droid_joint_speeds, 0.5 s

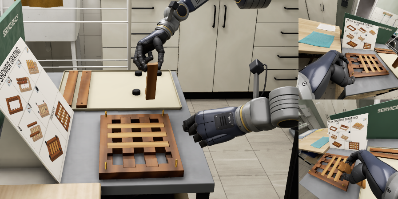R joints 90 89 -112 120 105 -17 32, 416 -185 1056, 3 75 -66, 100 -7 -4, 28, tips 15 25 124, 23 68 125, 6 68 125, -10 43 56, -22 42 51. L joints -81 -27 114 112 81 -87 11, 395 243 1052, 0 -77 -64, -100 0 0, 31, tips 15 -15 124, 15 -79 125, 6 -44 74, -10 -40 66, -21 -39 60. Torso joints 657. Base. Camera 733 1140 1545, -21 -89 -41, -98 22 2

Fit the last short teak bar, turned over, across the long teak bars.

[-0.36, -0.84, 0.30, -0.34, 0.39, -0.07, -0.31, 0.86, 0.000, 0.000, 0.000, 0.000, 0.000, 0.000, 0.000, 0.000, 0.000, 0.000, 0.000, 0.000, 0.000, 0.000, 0.000, 0.28, 0.54, -0.03, -0.19, 0.29, -0.20, -0.01, 0.67, 0.000, 0.000, 0.000, 0.000, 0.000, 0.000, 0.000, 0.000, 0.000, 0.000, 0.000, 0.000, 0.000, 0.000, 0.000, 0.000, 0.000, 0.000, 0.000]
